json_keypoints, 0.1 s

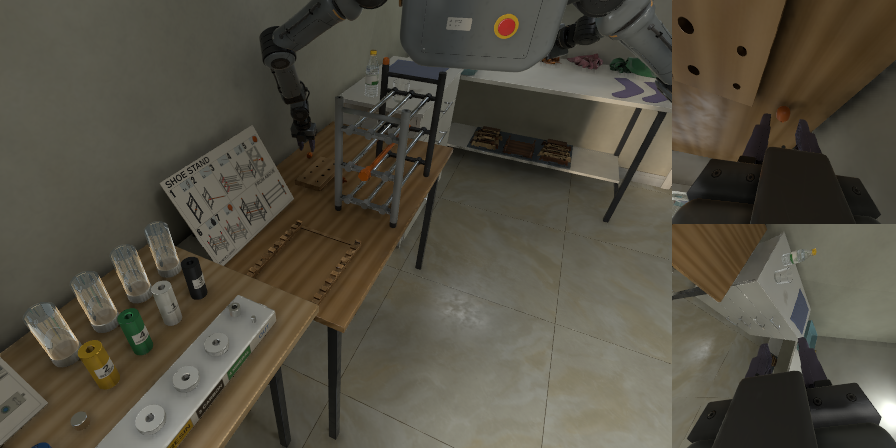R 520 -253 468, 67 55 -50, 37 34 87, 40. L 412 531 67, 35 -1 -94, 2 100 0, 37. Base. Camera -1055 100 862, 77 16 -62, 21 -98 0
{"right": {"points": [439.7, -318.3, 528.0, 509.3, -262.8, 442.2, 531.4, -242.5, 494.0]}, "left": {"points": [370.5, 532.2, 179.2, 412.5, 559.8, 66.6, 411.3, 502.5, 66.6]}, "base": [0.0, 0.0, 0.000]}

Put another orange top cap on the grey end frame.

{"left": {"points": [372.5, 531.7, 174.4, 414.4, 559.7, 61.8, 413.7, 502.4, 61.8]}, "base": [0.1, 0.0, 0.000]}
